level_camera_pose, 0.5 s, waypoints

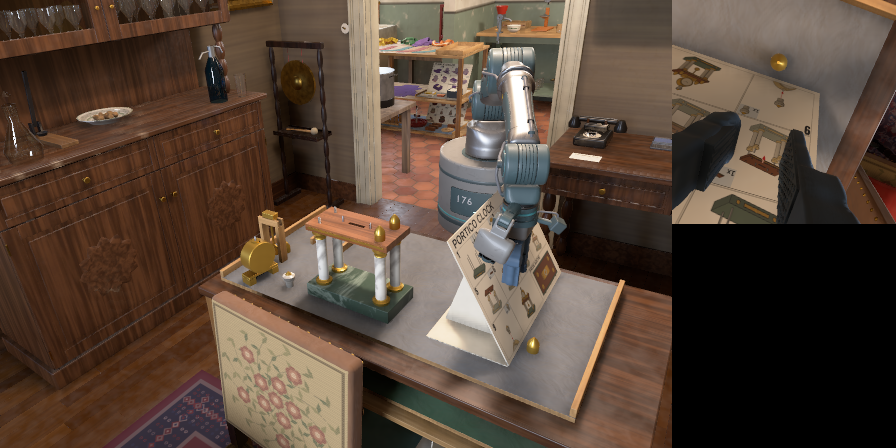R 324 595 883, 0 100 1, -56 1 -83, 34. Base. Camera 796, -3 45 89, 100 6 0
R581649471500600501444501417034 B500500500

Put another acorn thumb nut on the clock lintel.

R595683465500600500445500416034
